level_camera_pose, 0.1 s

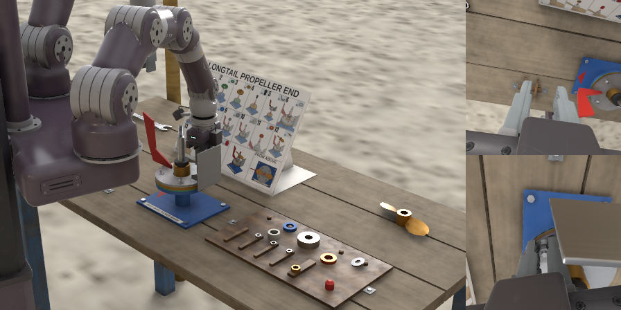R -75 841 1732, 0 100 0, -49 0 -87, 14. L -243 638 1974, 0 100 0, 71 0 -71, 30. Base. Camera 945, 0 42 91, 100 0 0
R481710683500600500451500413014 L439660743500600500571500429030 B500500500

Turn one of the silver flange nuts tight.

R481710683500600500451500413024 L439659743
